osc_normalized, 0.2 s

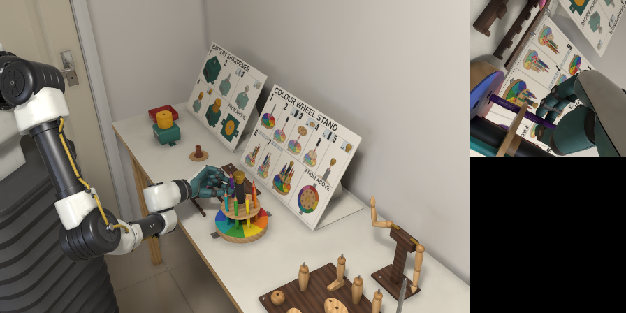R 336 -469 907, 36 -91 -21, 93 38 -3, 7, tips 15 35 124, 24 58 126, 7 57 125, -10 41 63, -21 40 57. Base. Camera -662 -943 1746, 76 35 -55, 38 -92 -5

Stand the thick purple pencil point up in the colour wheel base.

[-0.006, 0.000, 0.000, -0.007, -0.021, -0.007, 0.91, 0.000, 0.000, 0.000, 0.000, 0.000, 0.000, 0.000, 0.000, 0.000, 0.000, 0.000, 0.000, 0.000, 0.000, 0.000, 0.000, 0.000, 0.000]
